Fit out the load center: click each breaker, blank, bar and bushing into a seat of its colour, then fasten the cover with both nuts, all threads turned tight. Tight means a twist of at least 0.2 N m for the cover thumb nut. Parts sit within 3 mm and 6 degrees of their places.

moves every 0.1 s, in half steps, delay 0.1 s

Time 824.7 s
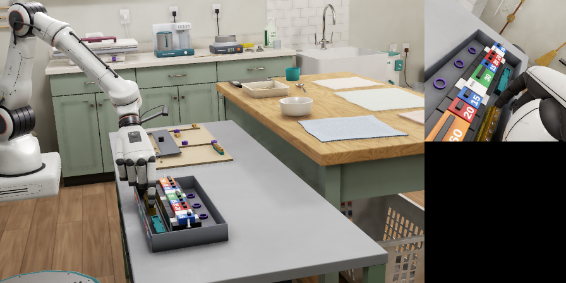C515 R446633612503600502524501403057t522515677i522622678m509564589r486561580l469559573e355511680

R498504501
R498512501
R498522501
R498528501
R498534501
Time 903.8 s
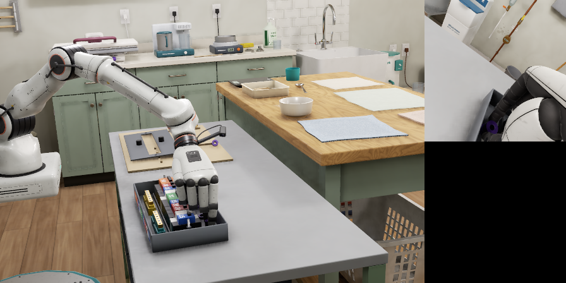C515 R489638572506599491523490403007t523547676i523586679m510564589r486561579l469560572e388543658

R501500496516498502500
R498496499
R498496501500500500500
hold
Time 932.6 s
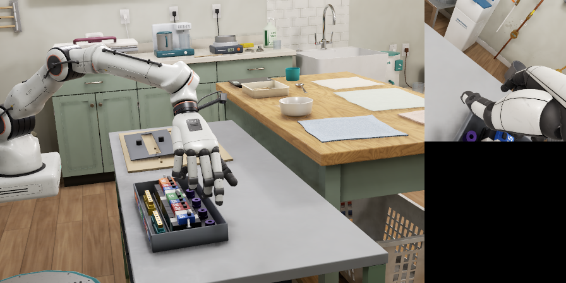C515 R489617572500600500527500404040t597595646i528678660m507634681r480596665l463568630e387544656

Rt489520483i505509492r500538478l493551481
Rt499498502i500493508m497497503r501503498l498511491
Rt501479516i489453532m498450528r501477514l500491507
Rt486461520i487406540m499379515r505404518l508454518
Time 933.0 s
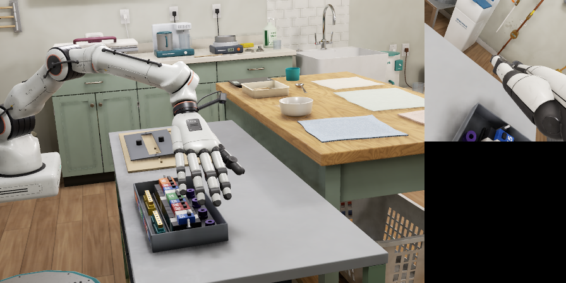C515 R489617572500600500527500404041t586644606i536699644m507714649r476697647l441665630e387543656

Rt468446512i493389521m502368462r509368470l522403497
Rt452441493i499425502m504413435r509400435l524406453
Rt466459490i501468496m503472452r505462440l509446444
Ri500494498m501495484l507489462
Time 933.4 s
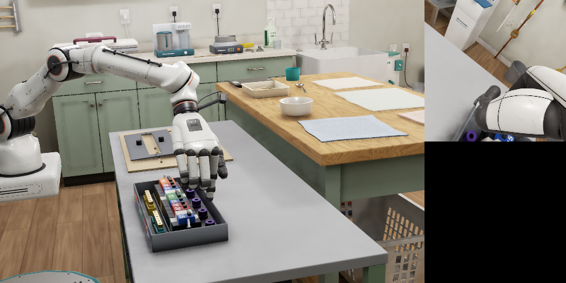C515 R489617572500600501527501404000t552587623i524579680m508567628r485561625l460566625e387544656

Rt491494496i500496499m500498491r500499491l504500487
R498500499498500499500t498498498m500499493r500501493l502501494
R496510501487500494500t498498498
R495522505476498487500l500500499
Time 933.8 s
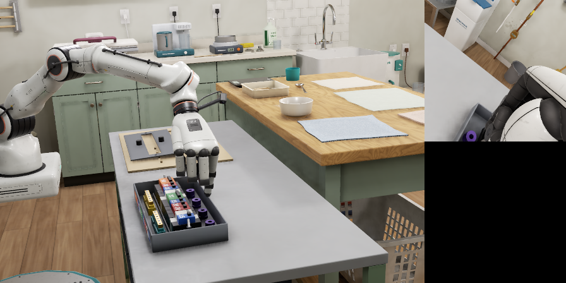C515 R489617571500600500527500404000t534564616i524569677m509562607r486556596l468555586e387543656

R495526511471498484500t497499499
R495524511471498484500
R495524511471498484500
R495526509471498484500
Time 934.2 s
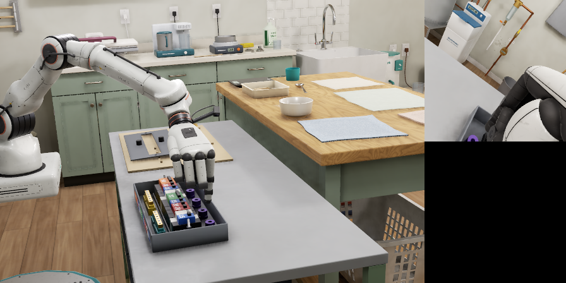C515 R488622571510598481527479406000t531562614i524568677m509562605r486557594l468555585e383535662

R495530509473498484500
R498530508476498487500
R498538506
R499538502495500496500
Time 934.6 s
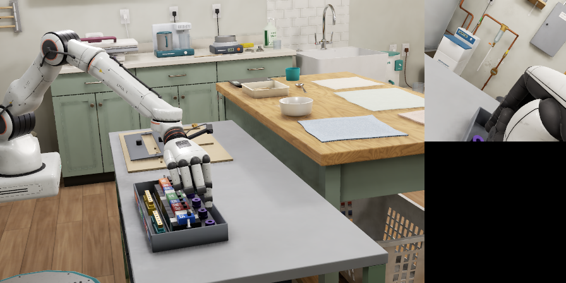C515 R488628572521591463525458413000t530562614i524568677m509562605r486557594l468555585e382533665

R498520499
R496504501
hold
hold
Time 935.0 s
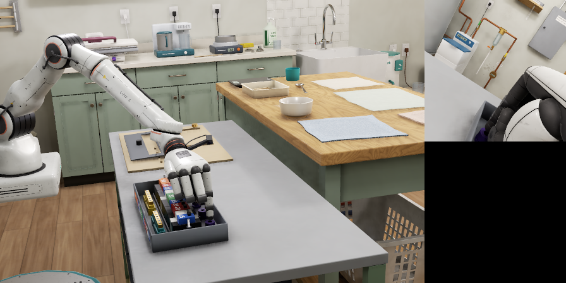C515 R489634572522589461525456414000t530562614i524568677m509562605r486557594l468555585e384535664

R498502501
R498510501
R497518503
R497520503
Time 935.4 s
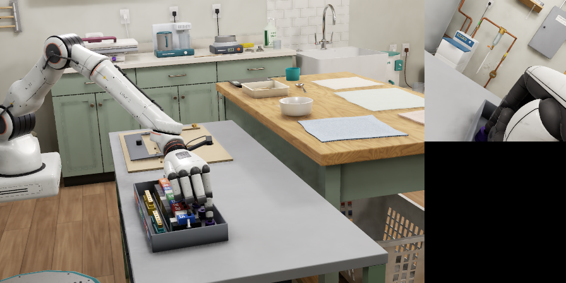C515 R488635572522589461525456414000t530562614i524568677m509562605r486557594l468555585e385536664

R497526503
R497534503
R497534503
R498532501503500503500i501496499
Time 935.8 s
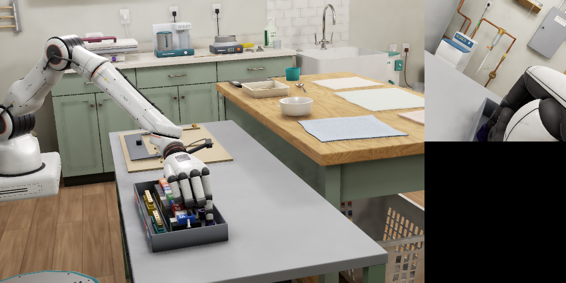C515 R488636572523589460524455414000t530562614i524571678m509562605r486557594l468555585e385537663

R498520499
R498506499i501495498
R498492501
R496482505
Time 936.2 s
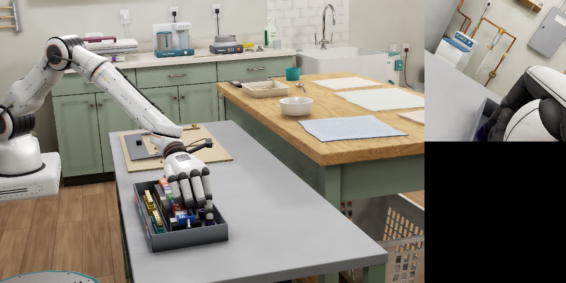C515 R488636572523589461524456414000t530562614i525568677m509562605r486557594l468555585e385536664

R492476529
R486476552
R481488569
R481496571
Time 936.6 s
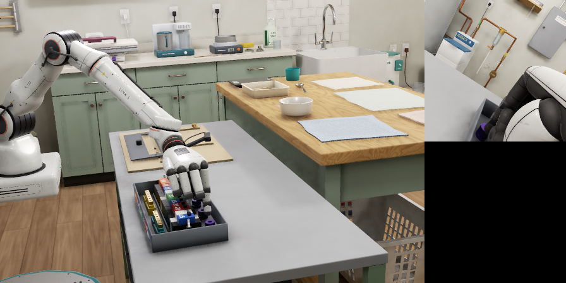C515 R487633578523589461525456414000t530561614i525564675m509562605r486557594l468555585e383532667

R483504562
R488508544
R491508525
hold
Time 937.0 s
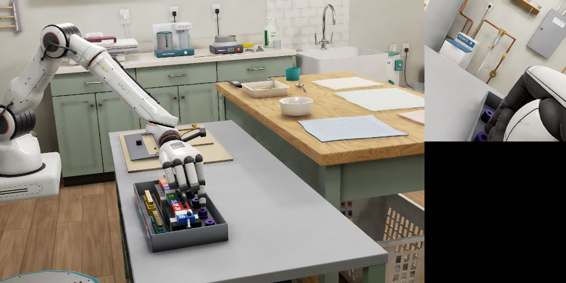C515 R484633591523589461524456414000t530561614i525564675m509562605r486557594l468555585e380528673

hold
hold
R499504496
R500510492
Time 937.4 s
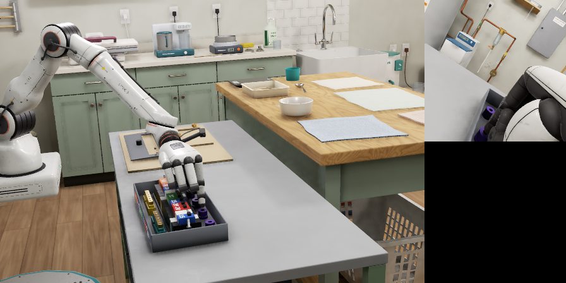C515 R483634592522589461525456413000t530561614i525564675m509562605r486557594l468555585e380528673

R499518496
R499520504
R498526508i499503501
R496534507i499503501
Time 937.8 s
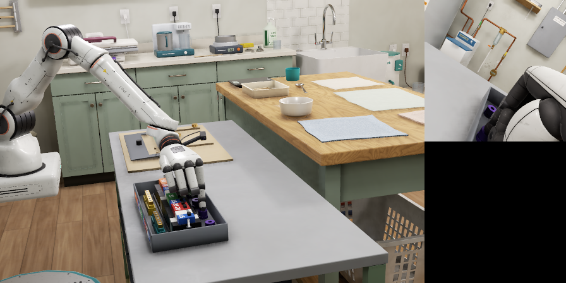C515 R484636591523589461524456414000t530561614i525565676m509562605r486557594l468555585e382529672

R496534505
R497532503i499503501
R498520501
R498506501
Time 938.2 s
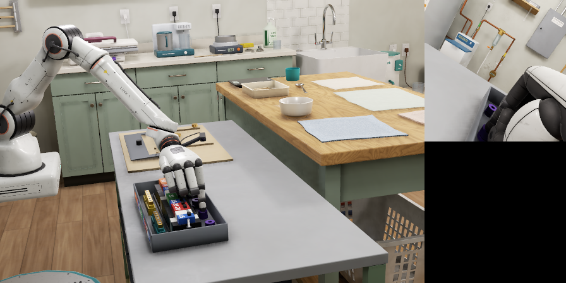C515 R483637592523589460524455414000t530562614i524568677m509562605r486557594l468555585e382530673

R498492499i500499500
R497480503
R491474525i500499499
R486478552i500499500
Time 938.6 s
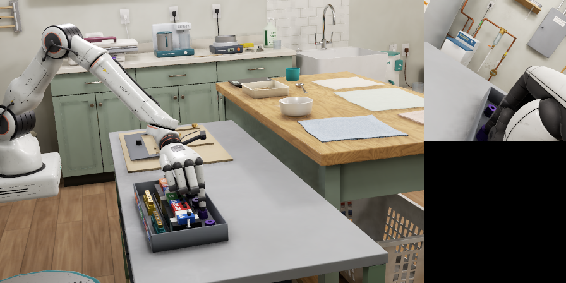C515 R483635592522589461525456414000t530562614i524569677m509562605r486557594l468555585e381528673

R481486569
R481496571i500498500
R483506562i500499500
R488508544
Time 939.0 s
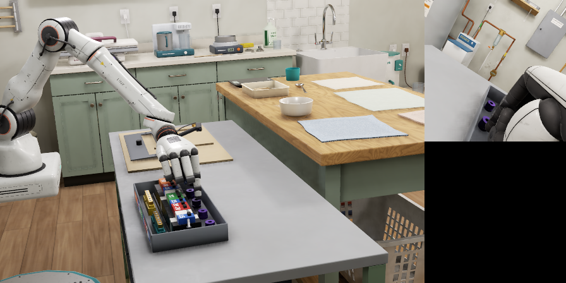C515 R480632605523589461525456414000t530562614i524568677m509562605r486557594l468555585e377523679

R493506525
R496500507
R498500501
hold
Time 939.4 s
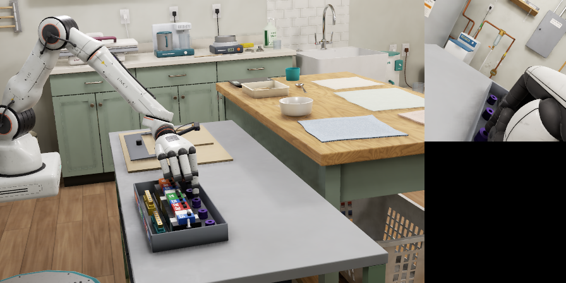C515 R478634611522589461524456414000t530562614i524568677m509562605r486557594l468555585e377523682

hold
hold
R498504499
R498512499
R498518499
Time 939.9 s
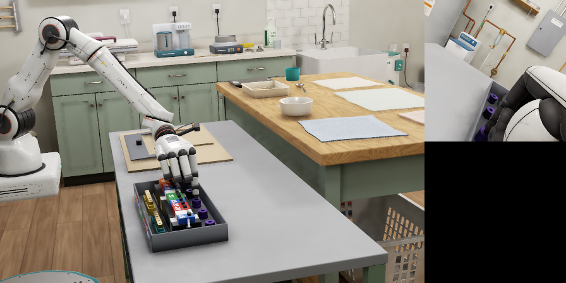C515 R478635611522589461525456413000t530562614i524568677m509562605r486557594l468555585e377523682

R498522499
R498526501
R498534501
R498534501
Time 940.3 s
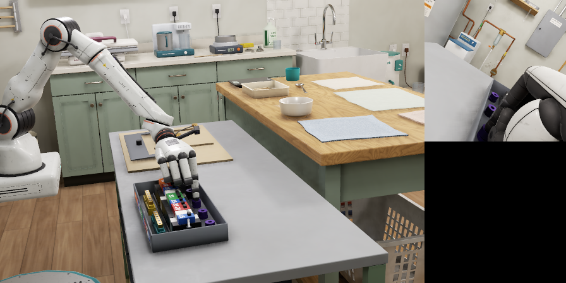C515 R478636611523589461524456414000t530562614i524569677m509562605r486557594l468555585e379524681

R498532499
R499520498i501497499
R499506498
R499494496i501496499
